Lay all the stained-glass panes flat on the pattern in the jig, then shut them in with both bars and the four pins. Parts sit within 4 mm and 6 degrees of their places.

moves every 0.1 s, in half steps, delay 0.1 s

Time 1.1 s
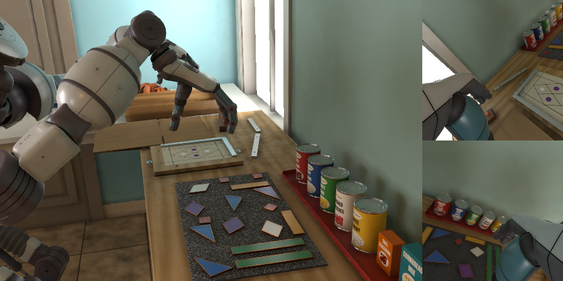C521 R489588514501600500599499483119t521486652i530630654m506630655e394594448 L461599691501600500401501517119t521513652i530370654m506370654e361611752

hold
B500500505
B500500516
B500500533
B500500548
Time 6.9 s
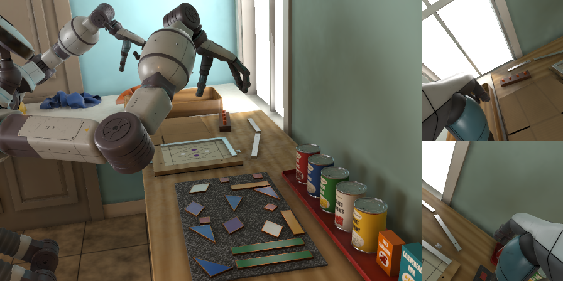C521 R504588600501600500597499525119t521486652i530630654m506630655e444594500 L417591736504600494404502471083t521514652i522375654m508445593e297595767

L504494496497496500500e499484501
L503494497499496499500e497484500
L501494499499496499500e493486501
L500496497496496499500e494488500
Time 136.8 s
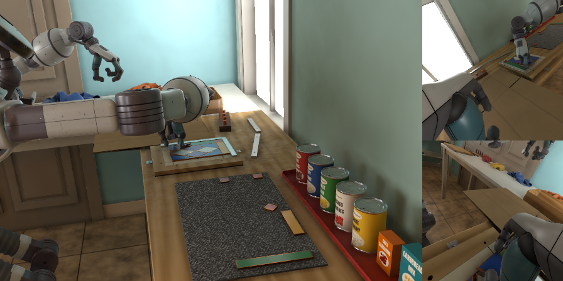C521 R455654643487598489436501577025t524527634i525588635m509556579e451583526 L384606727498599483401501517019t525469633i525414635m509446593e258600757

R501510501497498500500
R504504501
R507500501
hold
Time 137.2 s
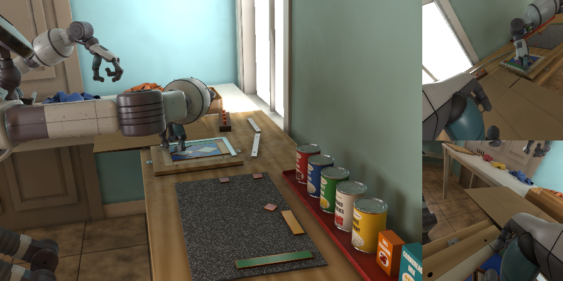C521 R456655643487598487436501577025t524527634i525588635m509556579e451584528 L384606727498599483401501517019t525469633i525414635m509446593e258600757

hold
hold
Rt501511496i502489496
R500502500t500501500i500499500
Rt500499500i500501500
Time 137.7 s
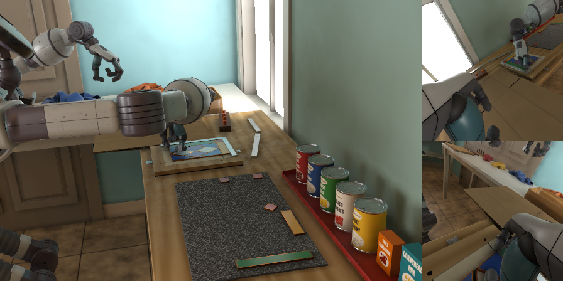C521 R456655643487598487436502577025t524527634i525589636m509556579e451584528 L384606727498599483401501517019t525469633i525414635m509446593e258600757

hold
Rt500498500i500502500
R500498500t500497500i500503500m500499504
R500492500m500500507
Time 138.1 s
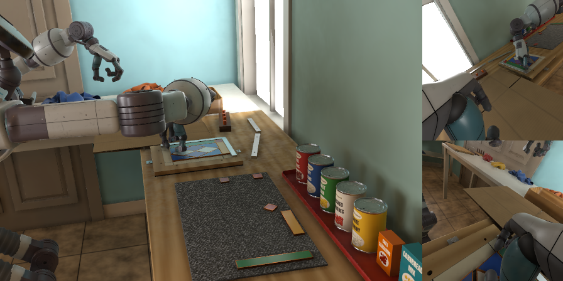C521 R456655643487598487436502577028t524525634i525590636m509555579e451584528 L384606727498599483401501517019t525469633i525414635m509446593e258600757

R501482499t500499499m500500507e499486499
R510472487500504500500m500500508e496480484
R523466469500508500500m499500507e493482467
R544478439501516501500m499499506e488490439
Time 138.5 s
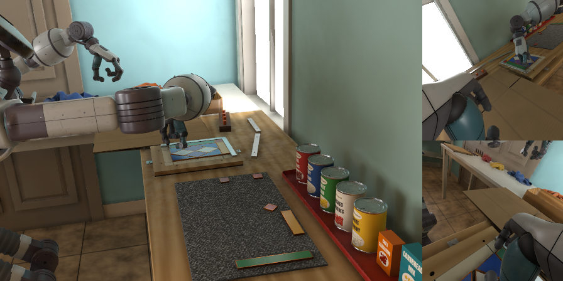C521 R458650640487598487438502578029t524524633i525592636m509555589e450581525 L384606727498598483401501517019t525469633i525414635m509446593e258600757

R563488415501522501500e482496419
R574500398501526501500e479504414
R575502394500526500500e474504411
R578500394500526500500e472504418
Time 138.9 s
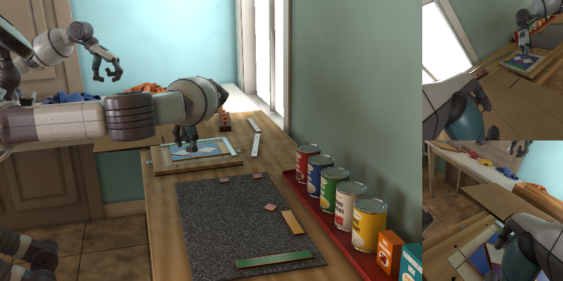C521 R472649621484598491453500588029t524524633i525592636m508554593e446581507 L385606727498599483401501517019t525469633i525414635m509446593e258600757

R577500396500526500500e472504426
R577500396500528500500e471502431
R575500394500528500500e472502438
R574504396499526499500e475508446
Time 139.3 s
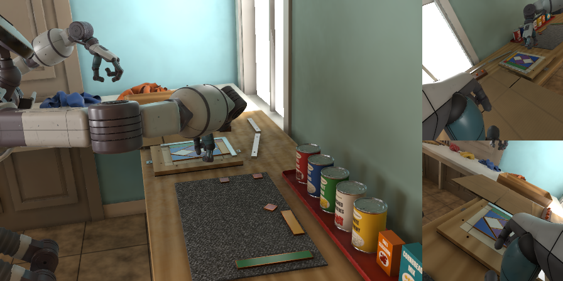C521 R488649599483598496471499596029t524524633i525592636m508554593e439582492 L384606727498599483401501517019t525469633i525414635m509446593e258600757

R571512401499524499500e475512452
R557532421500520500500e482518465
R540544446500514500500e490518482 Le499500501
R521540473499506499500
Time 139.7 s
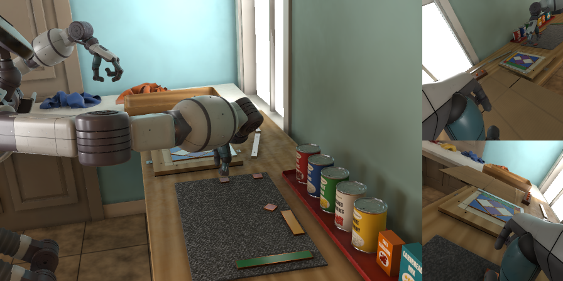C521 R500655581482598498486499599029t524524633i525592636m508554593e436586484 L384606727498599483401501517019t525469633i525414635m509446593e259601757

R509522492
R499516499499500499500
hold
hold
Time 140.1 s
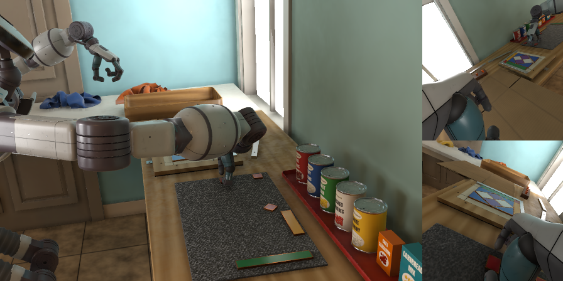C521 R502658580483598498487499599029t524524633i525592636m508554593e436587484 L384606727498599483401501517019t525469633i525414635m509446593e258600757

Rt500501500i500499500
R500502500t500504500i500496500
Rt500504500
Rt500505500i500495500
R500504500t500504500i501495500
R500508500i501495500
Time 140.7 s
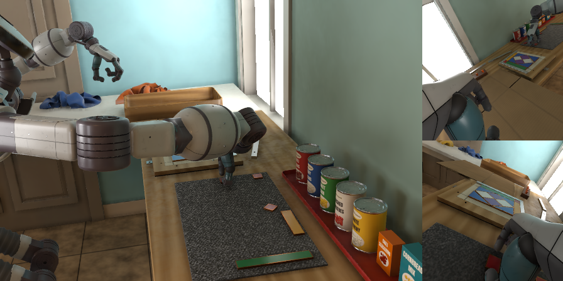C521 R502658580483599498487499599022t524529633i525587636m508554593e436587484 L384606727498599483401501517019t525469633i525414635m509446593e258600757

R500508500t500502500i501495500
R500504500t500502500i501495500
Rt500503500i500495500
Rt500503500i500495500
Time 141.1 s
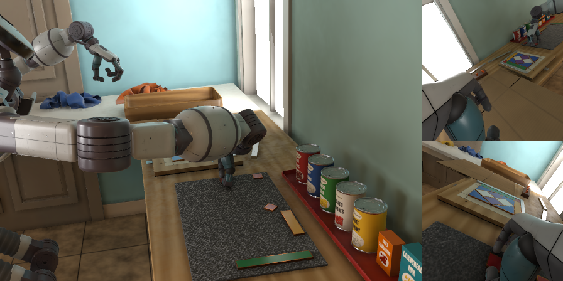C521 R502659580483598498487499599015t524532633i526581636m508554593e436588484 L384606727498599483401501517019t525469633i525414635m509446593e258600757

Rt500504500i500495500
Rt500504500i501495500
Rt500500499i501498499
Rt500505497i501494496m501500498
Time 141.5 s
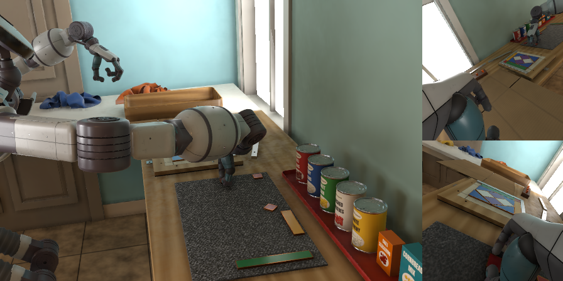C521 R502659580483599498487499599011t524534634i526577637m508554593e436588484 L384606727498599483401501517019t525469633i525414635m509446593e258600757

Rt501510495i502490494m501500496
Rt501512495i502489494
R500494500t501512495i502487494m500500496
R500484503t501512495m500500496
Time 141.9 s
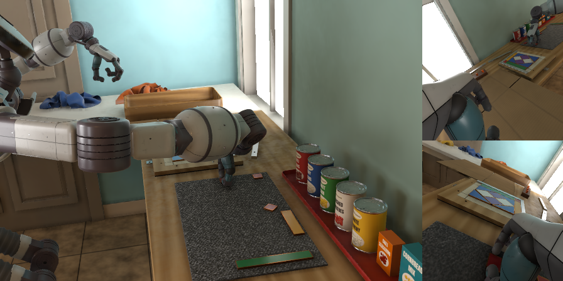C521 R502659580483598498487499599011t525534634i527578636m509554589e436588484 L384606727498599483401501517019t525469633i525414635m509446593e258600757

R500468511m500500496
R501454524501500499500m500500496e506478511
R504456552503498500500e514482528
R505466582504498501500m500500496e528486554
